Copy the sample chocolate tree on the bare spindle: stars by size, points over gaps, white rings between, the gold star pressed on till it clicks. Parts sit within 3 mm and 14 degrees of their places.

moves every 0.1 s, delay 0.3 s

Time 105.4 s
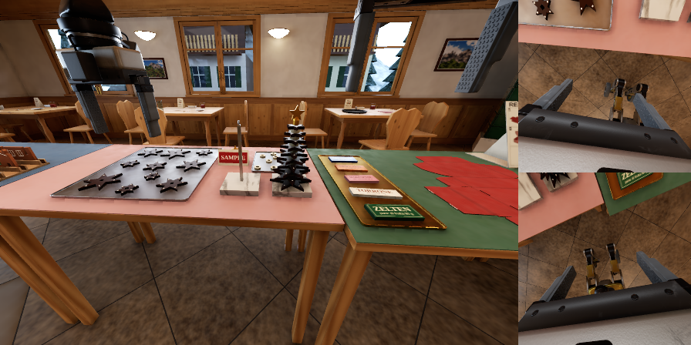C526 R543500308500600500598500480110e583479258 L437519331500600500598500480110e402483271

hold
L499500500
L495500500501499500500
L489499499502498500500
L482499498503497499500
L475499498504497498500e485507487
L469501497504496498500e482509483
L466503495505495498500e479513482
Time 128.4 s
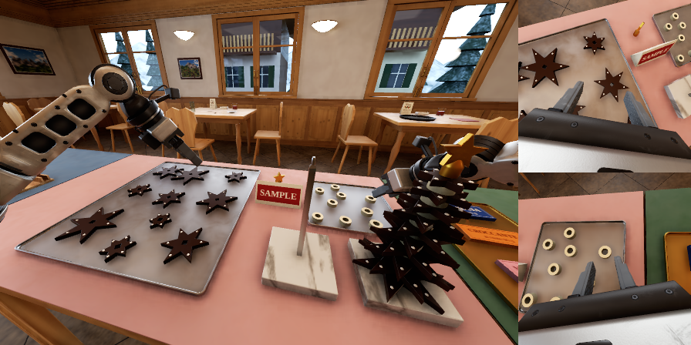C526 R586568354497577564600500505035e616513254 L448546364538584538571500430074e393539293

L465521534500491500500
L469524534500491500500
L475526532501492500500
L482525528501493501500
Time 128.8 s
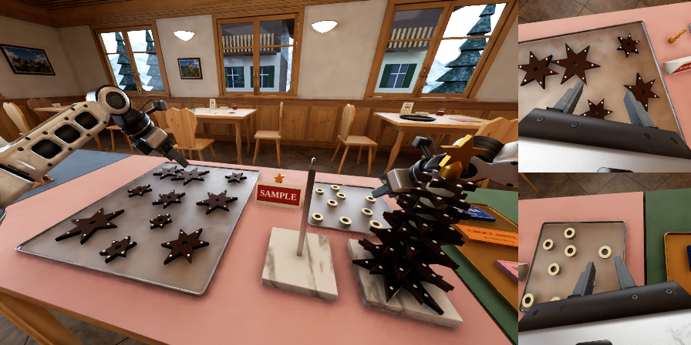C526 R586568354497577564600500505035e616513254 L432555379533584543580500439074e393541293

L492520520500495501500
L499514512
L502508506501499500500
hold
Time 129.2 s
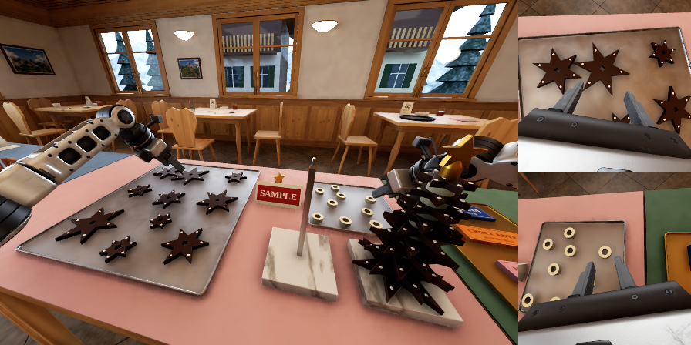C526 R586569354497577564600500505035e616513254 L423566390528584546585500448074e397543297

hold
hold
hold
L502505504500500500492
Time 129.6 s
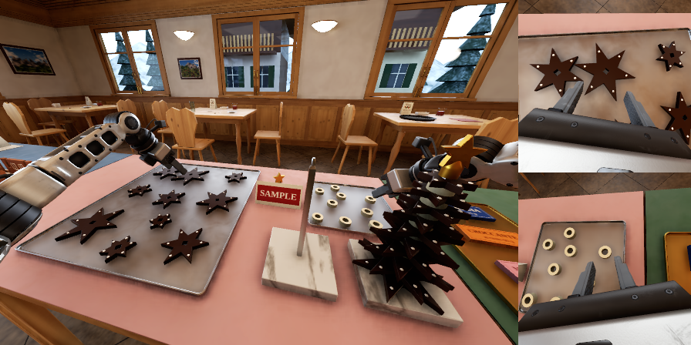C526 R586568354497577564600500505035e616513254 L424568392528584547586501449074e398544298

L504512508
L506517510
L506517510500499500500
L505514508
L503510506
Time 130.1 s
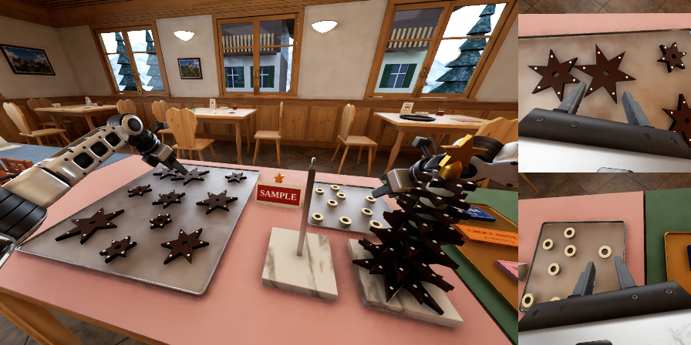C526 R586569354497577564600500505035e616513254 L425571394528584547586500449066e401545300

L502506504
L502505503
L502505503
L502505503
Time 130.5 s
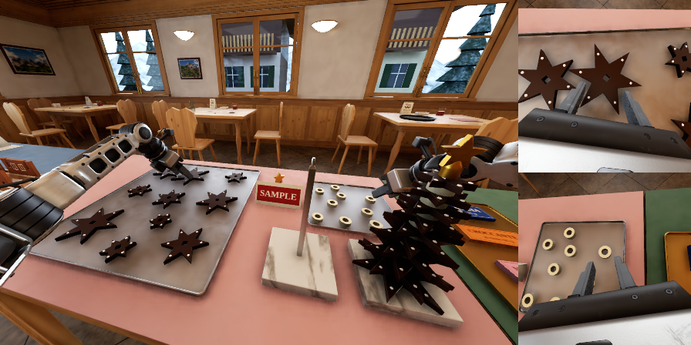C526 R586568354497577564600500505035e616513254 L427577397527584547586500449066e404546302

L501503502
hold
hold
L500500500500500500460
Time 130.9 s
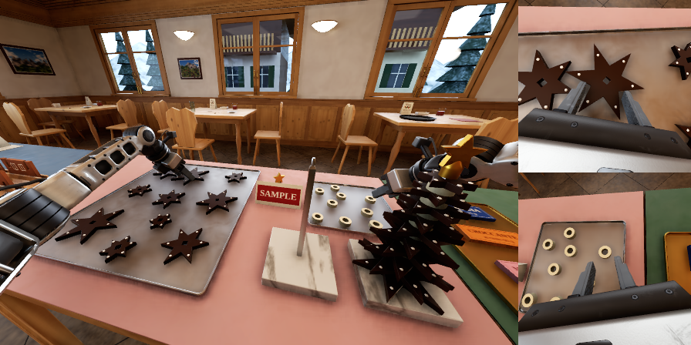C526 R586568354497577564600500505035e616513254 L427579399527584547586500449066e405547302

L500500500500500500460
L500500500500500500460
L500500500500500500490
L500500500500500500490
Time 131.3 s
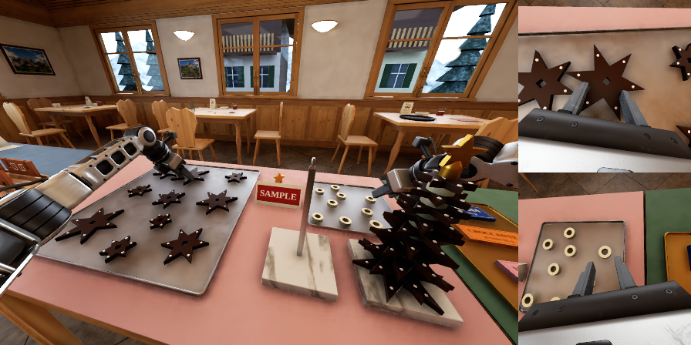C526 R586568354497577564600500505035e616513254 L427579399527584547586500449057e405547302

L500500500500500500490
L500498500
L500490499
L502480498500501500500
L506466494500504500500
L511457490500506500500
L516454483500507500500e496481500
L521456478500508500500e494483497
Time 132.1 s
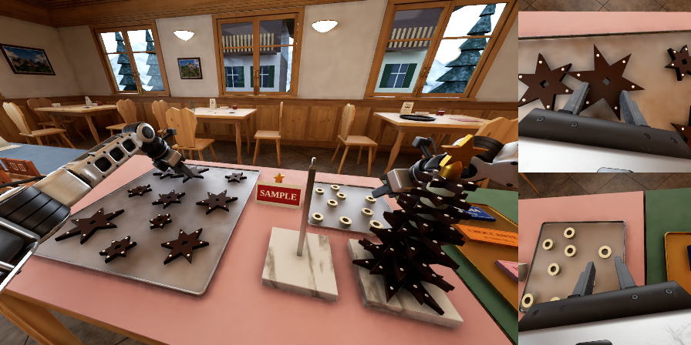C526 R586568354497577564600500505035e616513254 L428575398528584547586500449057e405545303

L524460474500508500500
L528464471500509500500
L530468468499509499500
L532470467499508499500
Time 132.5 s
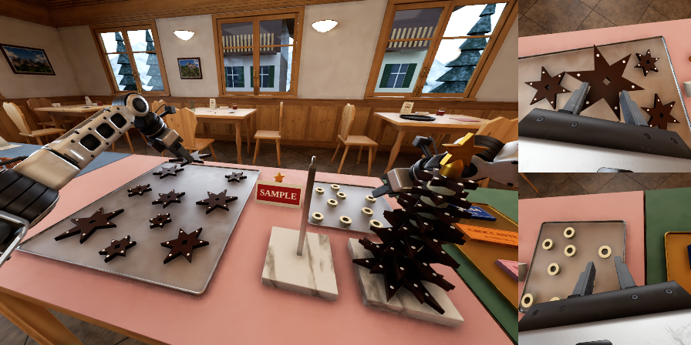C526 R586568354497577564600500505035e616513254 L435555391532584544580501440057e403538302

L534473466500508500500
L535476464500508500500
L535478463500508499500
L536479463499508499500e505491503
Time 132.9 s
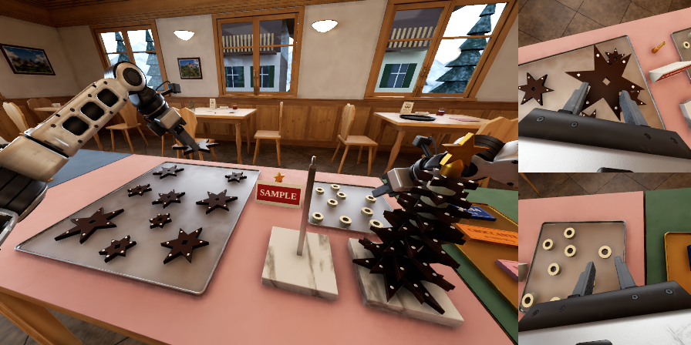C526 R586568354497577564600500505035e616513254 L449539376538584539571501430057e402533302

L536481463499509500500e507490504
L536482462500509500500
L537484462500508500500
L537484462500508500500
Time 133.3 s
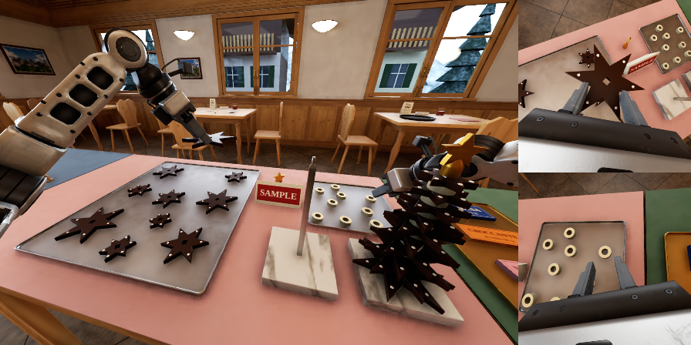C526 R586568354497577564600500505035e616513254 L463530362542584535563500423057e403531302

L536486462499508500500
L536487461499508499500
L537489461500508499500
L537490461500509500500
